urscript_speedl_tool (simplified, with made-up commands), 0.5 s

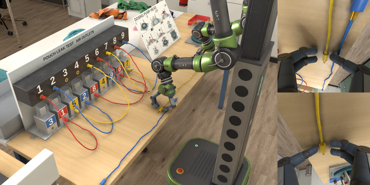R 421 966 1713, 5 94 33, -84 -14 52, 28, tips 0 -22 129, 12 22 130, -12 22 130. L 89 966 1196, -28 94 -18, 83 14 -54, 27, tips 0 22 129, 12 -22 131, -12 -22 131. Base. Camera 971, -1 58 81, 100 2 0

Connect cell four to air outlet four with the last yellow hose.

right: speedl(in_tool([0.002, -0.001, 0.001, 0.00, 0.00, 0.00]), a=5)
right: rq_move(224)
right: set_thumb([0.000, 0.015, -0.001])
right: set_index([0.000, -0.016, 0.000])
right: set_middle([0.000, -0.015, 0.000])
left: speedl(in_tool([0.002, 0.000, 0.006, 0.00, 0.00, 0.00]), a=5)
left: rq_move(226)
left: set_thumb([0.000, -0.015, 0.000])
left: set_index([0.000, 0.016, -0.001])
left: set_middle([0.000, 0.015, 0.000])
set_base([0.000, 0.000, 0.000])
